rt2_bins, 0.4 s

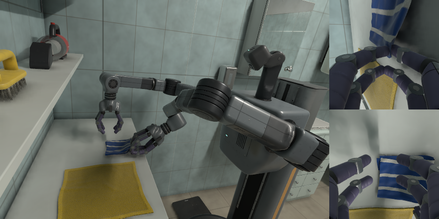R 639 -388 945, 1 0 -100, -100 -1 -1, 45, tips 22 -32 176, 22 32 176, -22 33 176, -22 -32 176. L 532 -239 907, 83 -2 -55, -55 -3 -83, 0, tips 22 17 178, 22 1 171, -22 -5 177, -22 7 177. Camera 690 588 1445, -32 -88 -35, -95 30 11

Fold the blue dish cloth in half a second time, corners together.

0 133 130 127 129 134 127 180 128 128 128 128 128 128 128 128 128 128 128 128 128 128 128 128 128 128 255 128 128 128 128 128 128 128 128 128 128 128 128
